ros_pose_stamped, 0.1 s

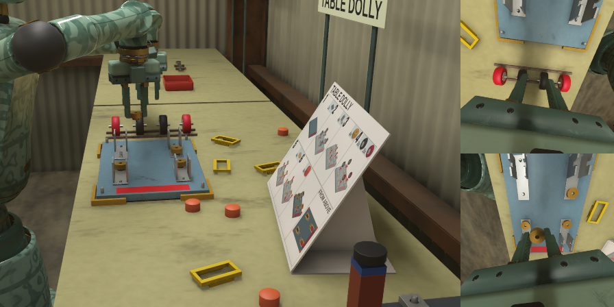R 482 -192 158, 0 -1 -100, 95 31 0, 28. L 492 87 133, 0 0 -100, -100 0 0, 39. Base. Camera 603 -1461 495, 8 94 -33, 100 -8 2
right_pose: {position: {x: 0.4821, y: -0.1919, z: 0.1577}, orientation: {x: 0.586, y: 0.810, z: -0.002, w: 0.002}}
right_gripper: {position: 0.0279}
left_pose: {position: {x: 0.4924, y: 0.0869, z: 0.1332}, orientation: {x: -0.707, y: 0.707, z: -0.001, w: 0.000}}
left_gripper: {position: 0.0386}
base: {forward: 0.0000, left: 0.0000, turn_left: 0.000}

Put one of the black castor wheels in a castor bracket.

right_pose: {position: {x: 0.4825, y: -0.1929, z: 0.1581}, orientation: {x: 0.586, y: 0.810, z: 0.001, w: 0.000}}
right_gripper: {position: 0.0000}
left_pose: {position: {x: 0.4923, y: 0.0861, z: 0.1334}, orientation: {x: -0.707, y: 0.707, z: -0.001, w: 0.001}}
base: {forward: -0.0140, left: -0.0045, turn_left: 0.075}
